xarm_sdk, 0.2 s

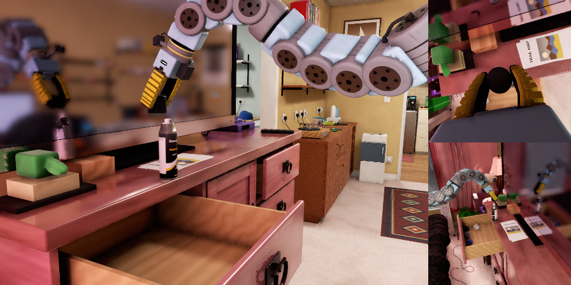R 821 34 1226, 52 1 -85, 2 -100 0, 42. Base. Camera 279 723 1262, 47 -87 -15, -88 -48 0
arm.set_servo_cartesian([820.7, 33.7, 1226.5, 179.7, -31.4, 1.4])
arm.set_gripper_position(392)
base.move(0.0, 0.0, 0.0)

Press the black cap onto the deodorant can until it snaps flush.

arm.set_servo_cartesian([812.9, 12.4, 1223.4, 180.2, -31.2, 0.6])
arm.set_gripper_position(304)
base.move(0.0, -0.1, 0.0)
